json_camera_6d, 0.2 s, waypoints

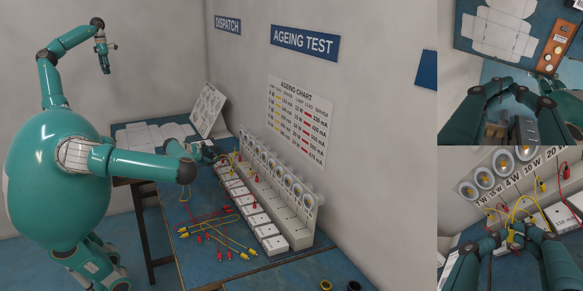R -17 55 1428, 79 22 57, 18 81 -56, 6, tips 0 -11 144, 12 12 146, -12 12 147. L -604 -402 1635, 4 89 45, 54 36 -76, 0, tips 0 6 145, 12 -3 146, -12 -3 146. Base. Camera 824, -3 -89 -45
{"right": {"position": [-0.017, 0.055, 1.428], "rotation": [0.587, -0.545, -0.599, 0.183, 0.810, -0.558], "gripper": 0.006, "thumb": [0.000, -0.011, 0.144], "index": [0.012, 0.012, 0.146], "middle": [-0.012, 0.012, 0.147]}, "left": {"position": [-0.604, -0.402, 1.635], "rotation": [0.839, -0.272, 0.471, 0.542, 0.363, -0.758], "gripper": 0.000, "thumb": [0.000, 0.006, 0.145], "index": [0.012, -0.003, 0.146], "middle": [-0.012, -0.003, 0.146]}, "base": [0.000, 0.000, 0.000]}

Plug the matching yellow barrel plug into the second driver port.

{"right": {"position": [-0.002, 0.049, 1.446], "rotation": [0.415, -0.757, -0.505, 0.418, 0.651, -0.634], "gripper": 0.000, "thumb": [0.000, -0.002, 0.140], "index": [0.012, 0.005, 0.143], "middle": [-0.012, 0.002, 0.143]}, "left": {"position": [-0.604, -0.402, 1.635], "rotation": [0.839, -0.272, 0.471, 0.542, 0.362, -0.758], "gripper": 0.000, "thumb": [0.000, 0.004, 0.144], "index": [0.012, -0.002, 0.146], "middle": [-0.012, -0.002, 0.146]}, "base": [0.000, 0.000, 0.000]}
